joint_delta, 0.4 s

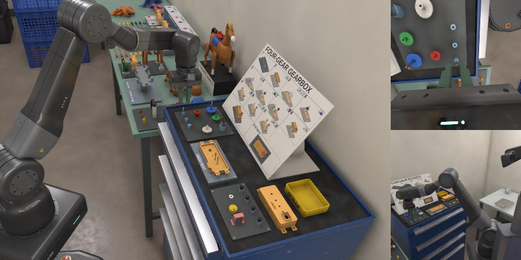R joints -68 47 59 0 74 124, 348 549 75, 1 0 -100, -82 -57 0, 16. Torso joints 499. Base. Camera 658 -455 771, -20 76 -62, 95 29 6

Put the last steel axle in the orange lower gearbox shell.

R497508503502488503500 B500500500
